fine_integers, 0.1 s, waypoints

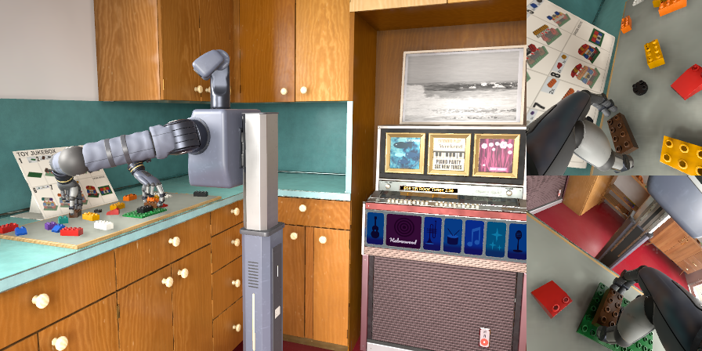R 401 -42 49, -1 0 -100, -100 1 1, 58, tips 16 9 124, 23 82 125, 6 82 125, -10 43 56, -22 41 51. L 625 156 39, -1 0 -100, -54 84 0, 75, tips 15 -2 125, 24 -92 125, 6 -92 125, -10 -40 66, -22 -39 60. Base. Camera -809 1490 413, 42 -90 -13, -91 -42 -1
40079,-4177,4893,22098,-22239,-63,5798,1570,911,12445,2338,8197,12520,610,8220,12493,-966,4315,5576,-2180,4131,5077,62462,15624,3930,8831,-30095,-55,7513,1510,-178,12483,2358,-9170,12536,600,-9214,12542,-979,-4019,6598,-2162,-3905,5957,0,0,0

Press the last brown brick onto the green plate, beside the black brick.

40014,-3983,4597,22183,-22165,-32,4379,1791,3532,12127,2231,6774,12343,589,6997,12231,-976,4338,5562,-2147,4132,5075,62435,15732,3547,8849,-30111,-46,7241,1490,-93,12461,2364,-9160,12519,605,-9168,12542,-980,-4021,6616,-2126,-3901,5786,-3,1,-7
